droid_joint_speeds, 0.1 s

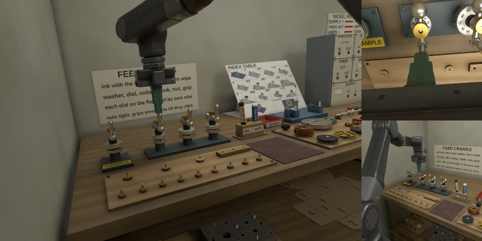R joints -28 54 45 0 81 27, 678 254 1014, 0 0 -100, 2 -100 0, 0. Torso joints 466. Camera 19 415 1129, 92 -32 -22, -35 -93 -8

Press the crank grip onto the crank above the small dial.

[0.02, -0.16, -0.01, -0.02, 0.10, -0.02, 0.64, 0.001]
